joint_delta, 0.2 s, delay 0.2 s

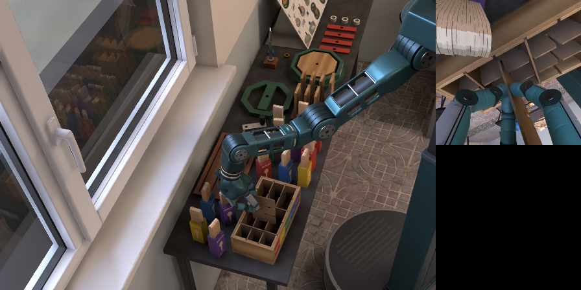R joints -72 56 45 5 -84 -163, 207 532 132, -36 -27 -89, -44 -79 42, 0, tips 0 -7 152, 9 5 153, -6 4 152. Torso joints 656. Base. Camera -586 1179 1527, 56 -39 -73, -64 -76 -9

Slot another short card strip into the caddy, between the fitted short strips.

R459484622392421526499t500510494i484490490m512493492 B500500500
